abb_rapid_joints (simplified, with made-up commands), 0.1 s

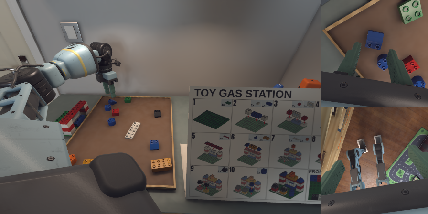R joints 139 39 -79 130 -64 97 -86, 339 -135 178, 0 0 -100, 0 -100 0, 110. L joints 87 89 -48 64 -94 98 -15, 364 742 69, -1 0 -100, 18 -98 0, 46. Torso joints 367. Base. Head 53 34. Camera 181 70 426, 50 66 -57, 80 -60 0
T_ROB_R: MoveAbsJ [139.0,39.1,-79.4,129.5,-64.0,97.4,-86.4], v10, fine, tool0;
T_ROB_R: g_MoveTo 110.0;
T_ROB_L: MoveAbsJ [86.6,89.5,-48.5,64.3,-93.8,97.7,-15.0], v10, fine, tool0;
T_ROB_L: g_MoveTo 45.6;
Set_torso [366.8];
Set_base [0.0,0.0,0.0];
Set_head [53.0,34.5];

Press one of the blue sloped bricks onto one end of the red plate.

T_ROB_L: MoveAbsJ [83.8,90.6,-50.6,65.0,-91.2,93.7,-14.8], v150, fine, tool0;
